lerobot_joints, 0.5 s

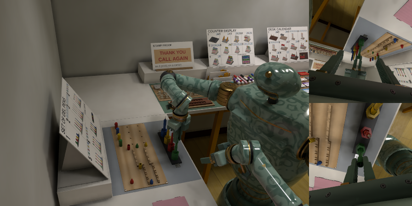R joints 103 59 -80 133 -124 120 107, 395 -229 128, 0 0 -100, -96 -27 0, 14. L joints 91 38 -65 130 115 -76 21, 385 -7 197, -2 -71 -71, 100 -2 0, 80. Torso joints 219. Base. Camera 990 510 901, -45 -72 -53, -87 50 5
{"right_j1.pos": 103.1, "right_j2.pos": 59.2, "right_j3.pos": -79.7, "right_j4.pos": 132.9, "right_j5.pos": -124.5, "right_j6.pos": 120.3, "right_j7.pos": 107.0, "right_grip.pos": 13, "left_j1.pos": 91.2, "left_j2.pos": 37.8, "left_j3.pos": -65.4, "left_j4.pos": 130.3, "left_j5.pos": 115.0, "left_j6.pos": -75.6, "left_j7.pos": 21.0, "left_grip.pos": 73, "t1.pos": 219.0, "forward.pos": 0.0, "left.pos": 0.0, "turn_left.pos": 0.0}

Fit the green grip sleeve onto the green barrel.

{"right_j1.pos": 99.2, "right_j2.pos": 59.7, "right_j3.pos": -81.2, "right_j4.pos": 133.6, "right_j5.pos": -127.3, "right_j6.pos": 117.0, "right_j7.pos": 108.7, "right_grip.pos": 9, "left_j1.pos": 91.2, "left_j2.pos": 37.9, "left_j3.pos": -65.4, "left_j4.pos": 130.3, "left_j5.pos": 115.0, "left_j6.pos": -75.6, "left_j7.pos": 21.0, "left_grip.pos": 73, "t1.pos": 219.0, "forward.pos": 0.1, "left.pos": -0.1, "turn_left.pos": 0.0}
